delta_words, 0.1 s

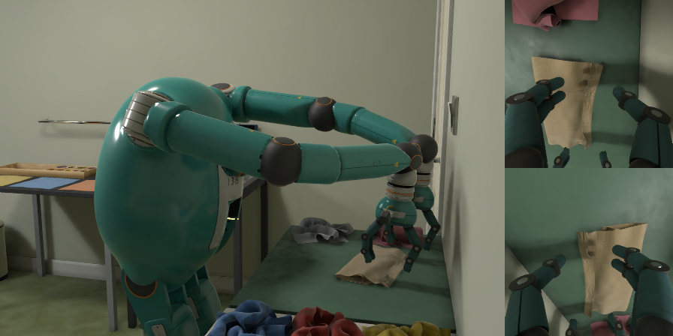R 304 425 1204, -10 99 6, -86 -12 50, 68, tips 0 -43 146, 12 42 147, -12 42 148. L 391 425 1352, -8 100 6, 86 10 -50, 71, tips 0 45 146, 12 -44 147, -12 -43 147. Base. Camera 1299, 0 17 98, 100 1 0

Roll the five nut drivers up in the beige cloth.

R left 2 up 11 away 5 tipright 1 open 26t500487500i500514500m500514499 L left 4 up 11 tipnear 1 open 24t500512500i500488500m500488500 B500500500
